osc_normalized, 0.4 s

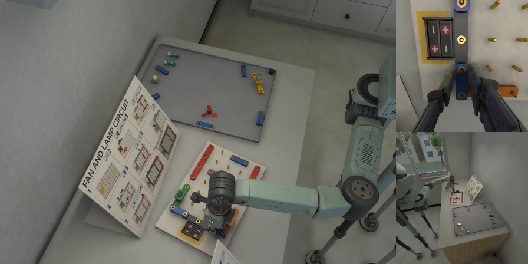R 602 456 56, 0 0 -100, -20 -98 0, 26. Base. Camera 554 939 1227, 14 -56 -82, -96 -28 3

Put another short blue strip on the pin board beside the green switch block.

[0.027, -0.313, 0.276, 0.002, -0.001, -0.085, 0.56, 0.000, 0.000, 0.000]
